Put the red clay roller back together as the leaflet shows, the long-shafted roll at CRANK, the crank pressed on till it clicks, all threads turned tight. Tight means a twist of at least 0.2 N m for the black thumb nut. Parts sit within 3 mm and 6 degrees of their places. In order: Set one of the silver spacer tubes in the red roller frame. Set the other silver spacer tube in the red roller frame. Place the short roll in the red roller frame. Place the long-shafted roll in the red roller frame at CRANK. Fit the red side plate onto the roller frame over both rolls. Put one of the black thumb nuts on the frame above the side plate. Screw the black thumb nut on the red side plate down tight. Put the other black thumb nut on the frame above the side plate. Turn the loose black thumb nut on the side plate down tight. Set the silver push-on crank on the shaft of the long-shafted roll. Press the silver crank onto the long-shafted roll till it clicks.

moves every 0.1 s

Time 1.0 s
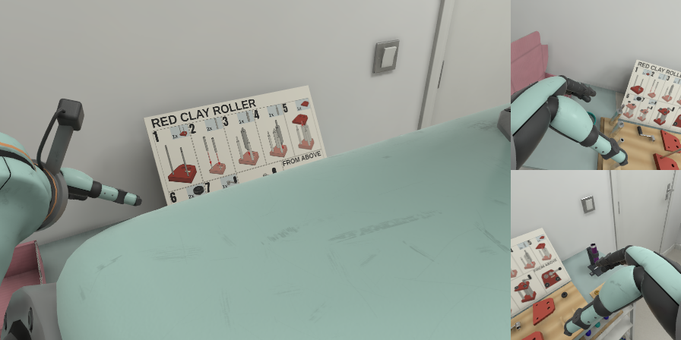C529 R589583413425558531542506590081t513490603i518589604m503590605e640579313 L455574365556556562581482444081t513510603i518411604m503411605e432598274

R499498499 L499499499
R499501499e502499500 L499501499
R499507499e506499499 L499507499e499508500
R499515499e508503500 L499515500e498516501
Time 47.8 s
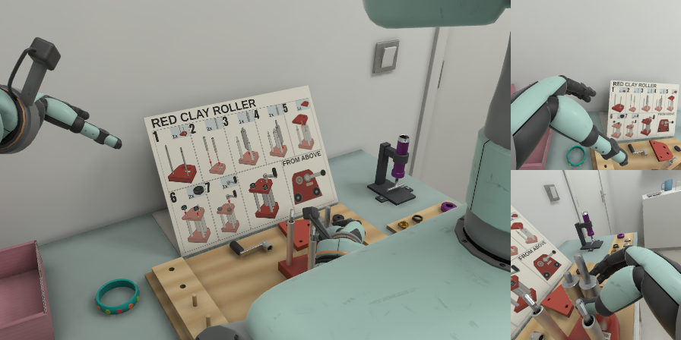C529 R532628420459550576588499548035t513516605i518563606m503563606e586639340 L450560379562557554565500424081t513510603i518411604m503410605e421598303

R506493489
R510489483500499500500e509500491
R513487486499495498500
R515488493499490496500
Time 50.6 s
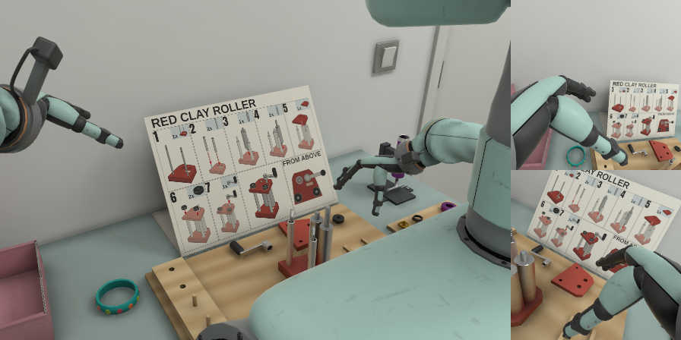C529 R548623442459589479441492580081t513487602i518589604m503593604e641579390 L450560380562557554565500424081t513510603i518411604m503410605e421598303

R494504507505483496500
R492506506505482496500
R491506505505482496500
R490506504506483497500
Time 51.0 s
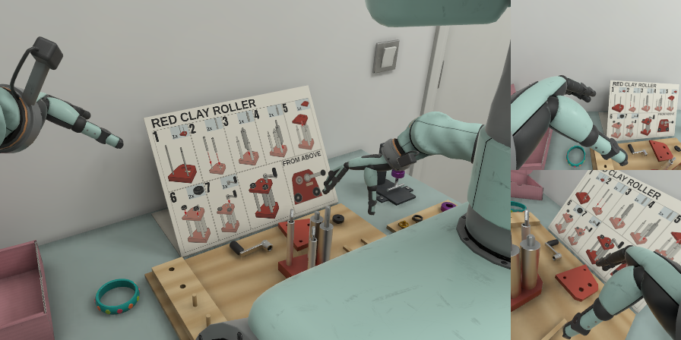C529 R545627445470592476421491561081t513487602i518589604m503593604e634585395 L450560380562557554565500424081t513510603i518411604m503410605e421598302

R489507504507483497500
R488507505507483497500
R489507504506484497500
R489507504506484497500
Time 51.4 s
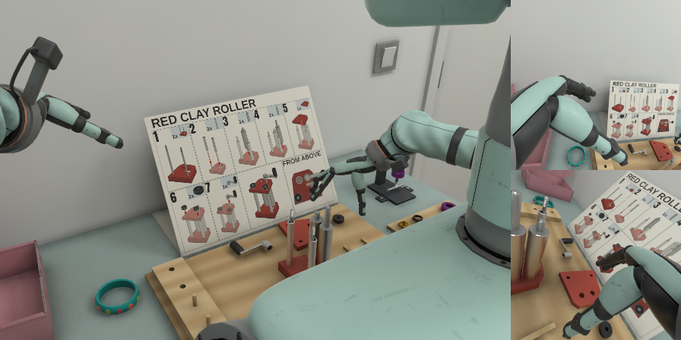C529 R540631447480596479408489537081t513487602i518589604m503593604e625590399 L450560380562557554565500424081t513510603i518411604m503410605e421598302

R489507504507483497500
R488507504507483497500
R488507504506483497500
R489507504507484498500
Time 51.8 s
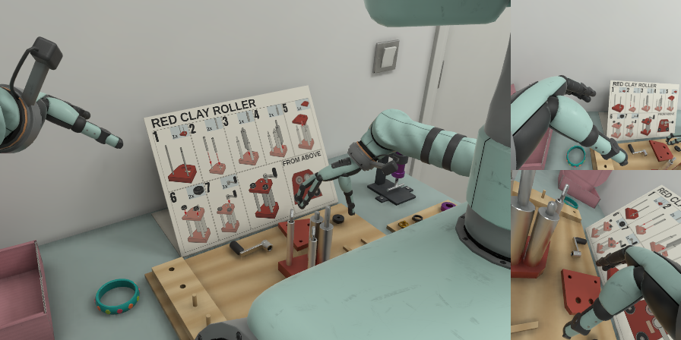C529 R535635450489598484401490510081t513487602i518590604m503593604e614593404 L450560380562557554565500424081t513510603i518411604m503410605e421598302

R489507504507484498500
R489507504507483497500
R489506504507483497500
R489506504506484497500
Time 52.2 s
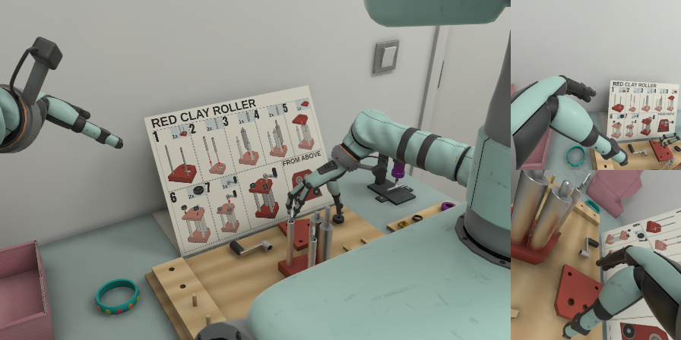C529 R530639452495600492402494483081t513487602i518590604m503593604e604594407 L450560380562557554565500424081t513510603i518411604m503410605e421598302

R490507504506484497500
R491506503506485498500
R493504502505489498500
R495502501504493498500
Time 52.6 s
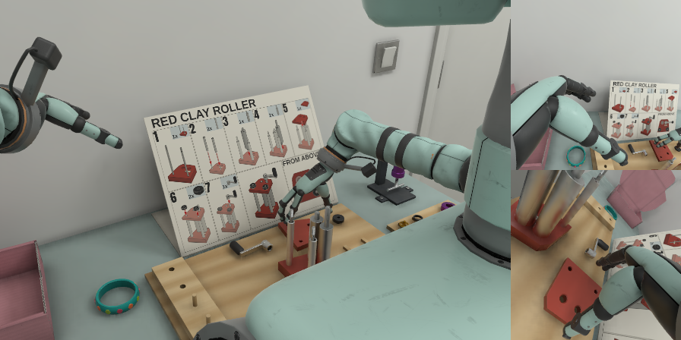C529 R526642454499600499407499464081t513487602i518590604m503593604e594594409 L450560380562557554565500424081t513510603i518411604m503410605e421598302

R498500500502496499500
hold
hold
R500506498
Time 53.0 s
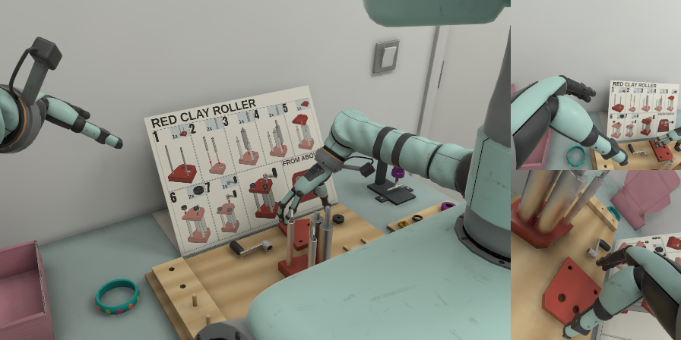C529 R526643454499600500408499461081t513487602i518590604m503593604e592594409 L450560379562557554565500424081t513510603i518411604m503410605e421598302

R500514497
R500515498
R500514498t500503501i500496501m500497501
R500512498t500506502i500494501m500494501
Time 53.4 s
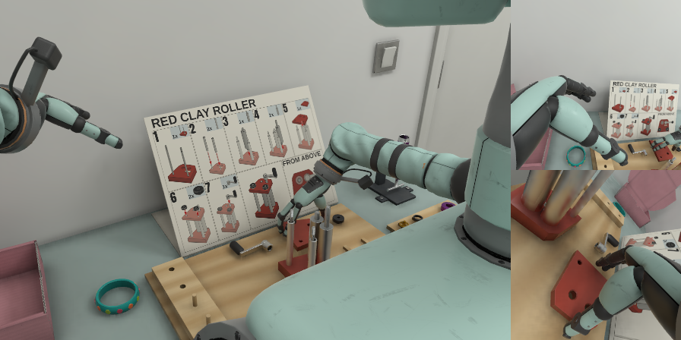C529 R526650454499600500408499461081t513488602i518587605m503591604e590597408 L450560380562557554565500424081t513510603i518411604m503410605e421598302

R500510498t500505502i500494501
R501505498i500501500m500496501
Rt500498499m500494500
R502501500m500494500
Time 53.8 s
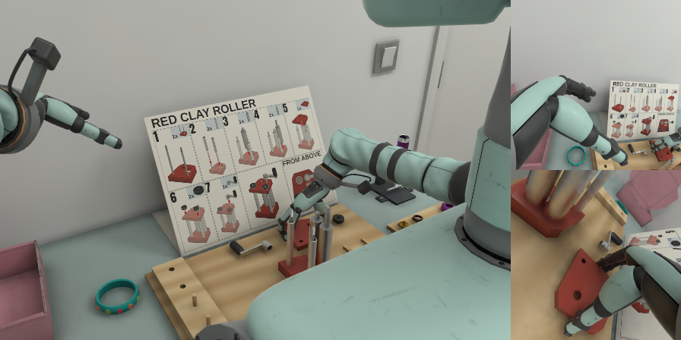C529 R526652453499600500408499462081t512489603i518587605m503586605e589598408 L450560379562557554565500424081t513510603i518411604m503410605e421598302

hold
Rm500494501
Rt500505502i500496501m500497501
Rt500516504i500489503m500493501
Rt501527503i499483503m500489500
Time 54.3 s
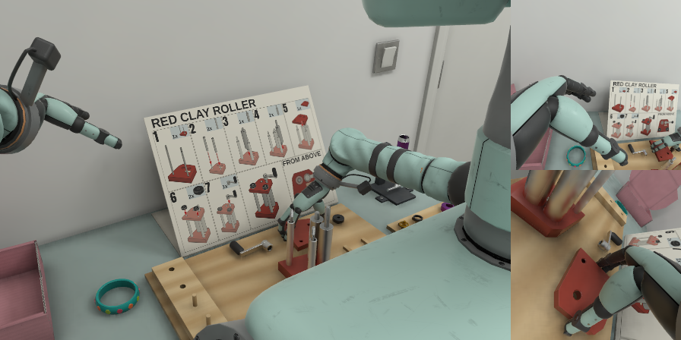C529 R526652453499600500408499461081t512490603i518585605m503585605e589598408 L450560379562557554565500424081t513510603i518411604m503410605e421598302

R502498499t501528503i499482503m500488500
R501489499t501529503i499479502m500485500
R499477499t501529503i500479502
R495465495t501530503
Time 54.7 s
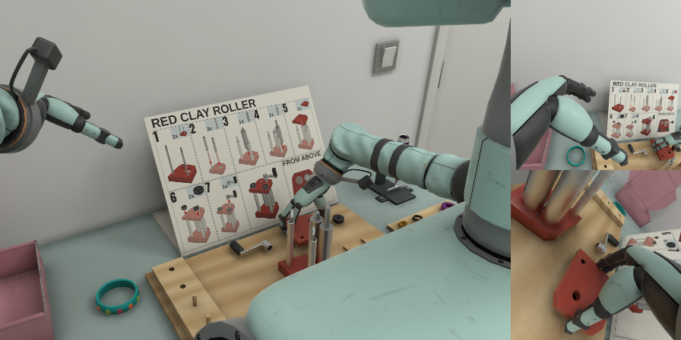C529 R526648454500600500408500462079t513490603i517582606m503582605e591596408 L450560380562557553565500424081t513510603i518411604m503410605e421598302

R492458491i500483501
R488454489500499500500
R485452488
R485451487499498500500
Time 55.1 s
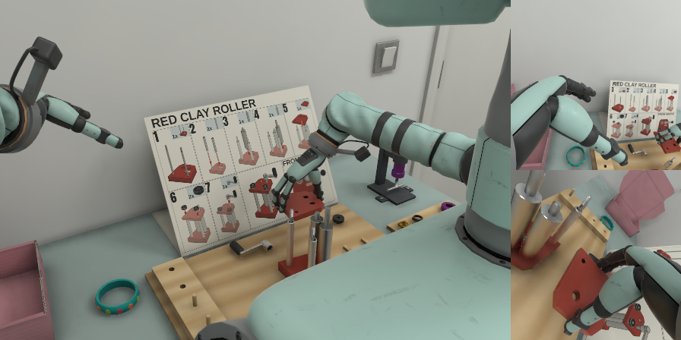C529 R521629449500600501408500461079t513490603i518582606m503582605e594589411 L450560379562557554565500424081t513510603i518411604m503410605e421598302

R485452486499498501500
R489454481500498501500
R494458473500496500500
R504471464499494500500
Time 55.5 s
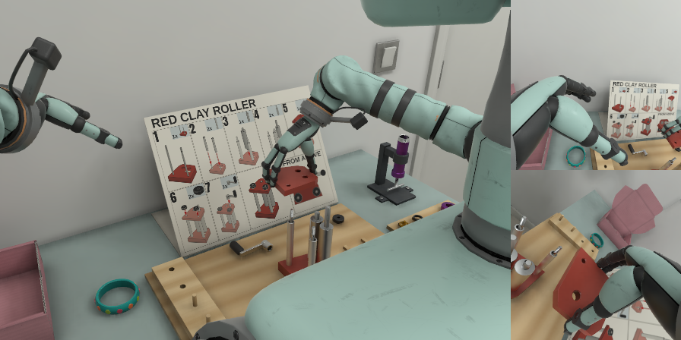C529 R516610441500600501410500457079t513490603i518582606m503582605e596581414 L450560380562557553565500424081t513510603i518411604m503410605e421598302

R513484457499493501500
R518493456499493501500
R518500461499494500500
R512508474499495500500
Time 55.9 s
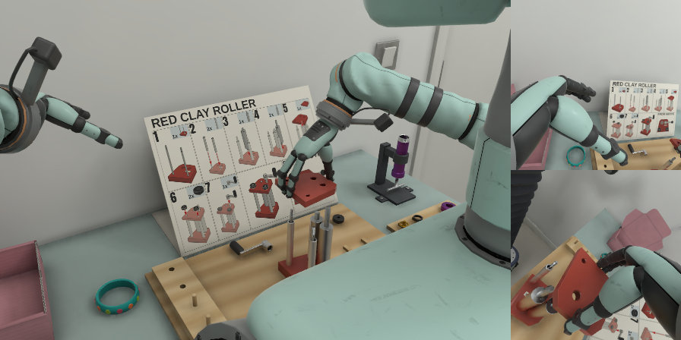C529 R523607423499600501414500449079t513490603i518582606m503582605e608581411 L450560379562557554565500424081t513510603i518411604m503410605e421598302

R506512486
R502508494
hold
hold
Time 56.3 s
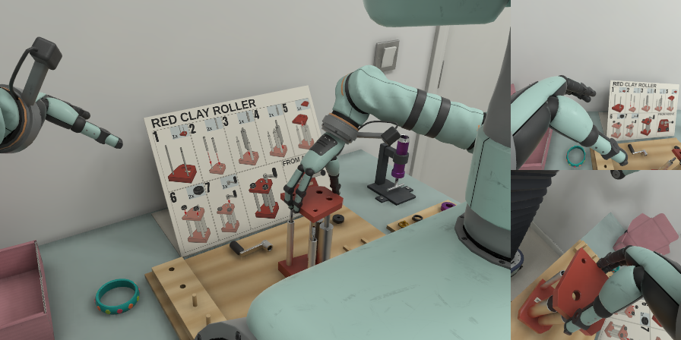C529 R525611420499600500415499447079t513490603i518582606m503582605e610583410 L450560380562557553565500424081t513510603i518411604m503410605e421598302

hold
Rt499531503m500488499
hold
R500498499
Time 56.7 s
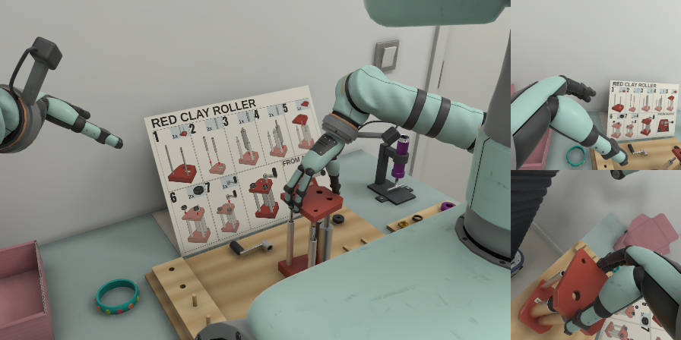C529 R525610420499600500415499447079t512490603i518582606m503582605e610583410 L450560379562557554565500424081t513510603i518411604m503410605e421598302

R499499499
hold
R500498498
hold
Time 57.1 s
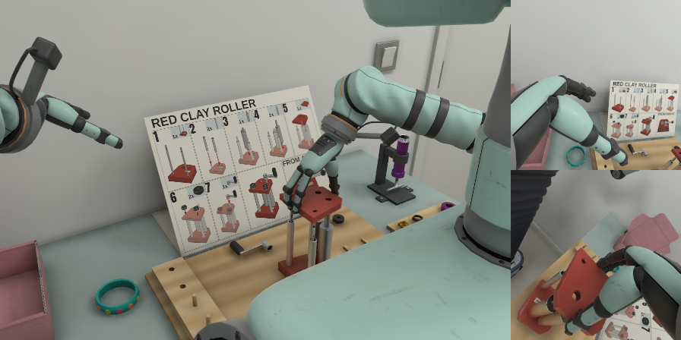C529 R525611420499600500415499447079t512490603i518582606m503582605e610583410 L450560380562557554565500424081t513510603i518411604m503410605e421598302

hold
hold
R501498498501500500500
R501498498502500500500
R500499498502501500500
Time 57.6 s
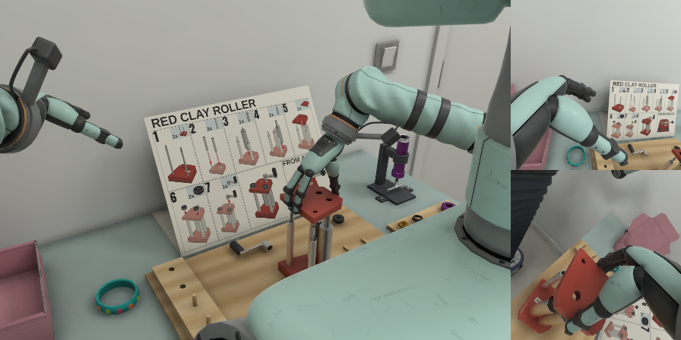C529 R525611420499600501415500447079t512490603i518582606m503582605e610583409 L450560380562557554565500424081t513510603i518411604m503410605e421598302

R500500498502501500500t501531504
R501502498
R501503498
R500503499
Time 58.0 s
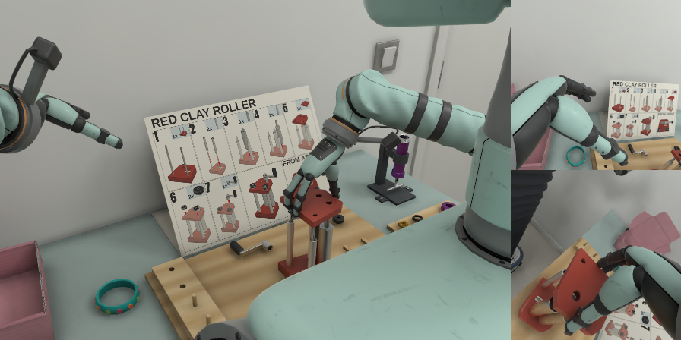C529 R525612419499600503415501447079t512490603i518582606m503582605e610584409 L450560380562557554565500424081t513510603i518411604m503410605e421598302

R500503499
R500504499
R501505499t501521499i500488499m500492499
R501505499t501511498i500489499m500494500
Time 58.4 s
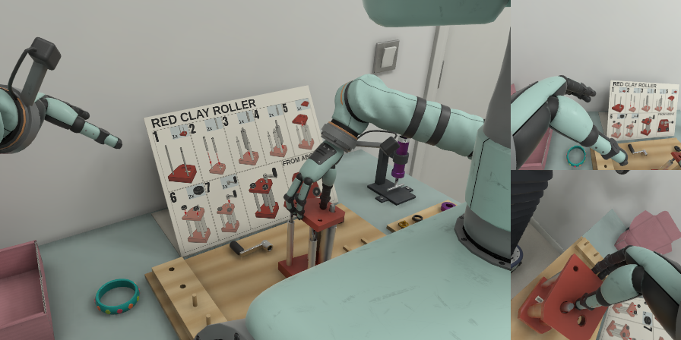C529 R524614419499600503415500447042t512516608i517570607m503571604e610585409 L450560379562557554565500424081t513510603i518411604m503410605e421598302

R501498500t501511497
Rt502513496i500489498m500494499
Rt502523490i500473493m500482498
Rt502522489i499472492m500476496
